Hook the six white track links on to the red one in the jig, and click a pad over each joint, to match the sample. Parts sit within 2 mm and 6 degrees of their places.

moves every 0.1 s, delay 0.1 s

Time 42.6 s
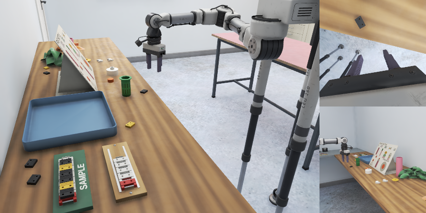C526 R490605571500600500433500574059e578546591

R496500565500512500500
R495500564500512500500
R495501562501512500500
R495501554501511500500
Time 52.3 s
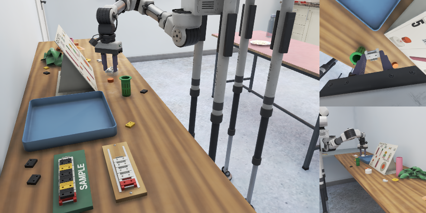C526 R444596524500600500405500530039e461531613

R513500436500490500500e458511444
R513500435499490500500
R513500435499490500500
R513500436499490500500
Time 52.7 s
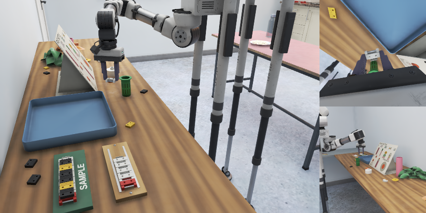C526 R451596493501600500401501513039e446533586

R513500436499490501500
R512500436500490501500
R512500436500490500500
R512501436499490500500
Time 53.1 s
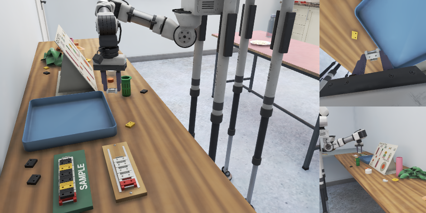C526 R456596468500600501400500500039e441533557

R512501436499490500500
R512502436499490501500
R512504436499489501500
R511508437499489500500
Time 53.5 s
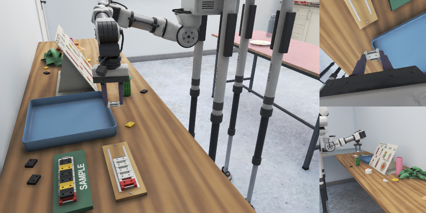C526 R462597441500600500401500484039e445537529

R511513438499490500500
R509518444499491501500
R507525454499492501500
R504527468499494501500
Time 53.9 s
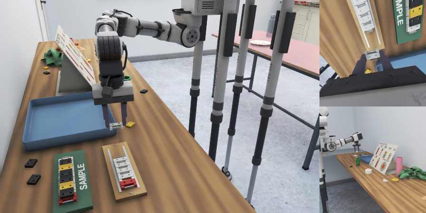C526 R467604417501600500404501471039e455544506

R501526482500496501500
R499521492499497500500
R499515498
R499509500500500500500
